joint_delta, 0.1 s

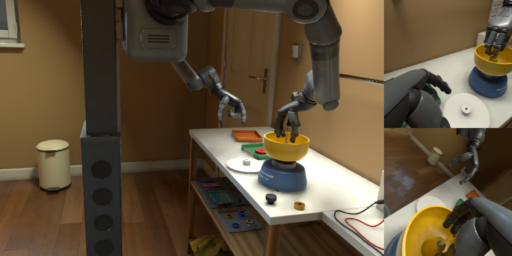R joints 80 49 -118 84 -22 35 76, 493 -66 936, 0 0 -100, -20 98 0, 44, tips 17 15 124, 26 76 125, 6 76 125, -13 41 66. L joints 8 85 -63 123 8 -8 94, 388 191 929, -16 -52 -84, -98 18 7, 51, tips 17 0 124, 28 -92 125, 6 -44 75, -13 -41 66. Torso joints 802. Base. Camera -82 -1092 1248, 23 94 -25, 97 -22 3

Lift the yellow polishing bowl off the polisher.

R470480506470504494480492t500504500i499495500m500495500r500500500 L499500500500500500500500t500500500i501500500m500500500r500500500 B500500500
